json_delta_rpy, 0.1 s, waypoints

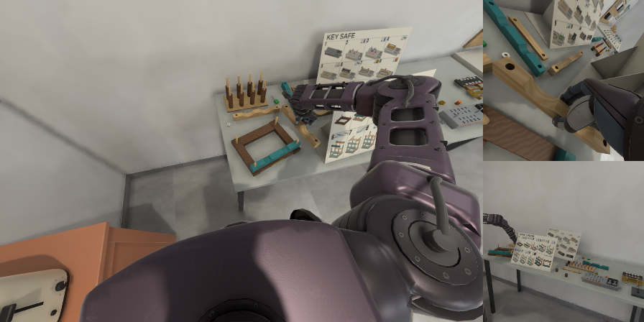R 514 -379 78, -3 12 -99, 22 -97 -12, 19, tips 12 24 104, 20 55 105, 5 56 105, -8 35 48, -18 34 43. Base. Camera 113 -18 644, 44 -10 -89, -23 -97 0

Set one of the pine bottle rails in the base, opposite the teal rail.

{"arm": {"position": {"x": 12.1, "y": 16.7, "z": 31.8}, "rotation": {"roll": 0.0, "pitch": 0.0, "yaw": 14.6}, "grip": 0.06, "thumb": {"thumb_x": 1.3, "thumb_y": 15.6, "thumb_z": -4.1}, "index": {"index_x": -1.0, "index_y": -8.5, "index_z": -2.3}, "middle": {"middle_x": 0.1, "middle_y": -7.6, "middle_z": -2.4}, "ring": {"ring_x": -0.1, "ring_y": -0.3, "ring_z": 0.5}, "little": {"little_x": 0.3, "little_y": 0.1, "little_z": 0.0}}, "base": {"forward": 0.0, "left": 0.5, "turn_left": 0.0}}
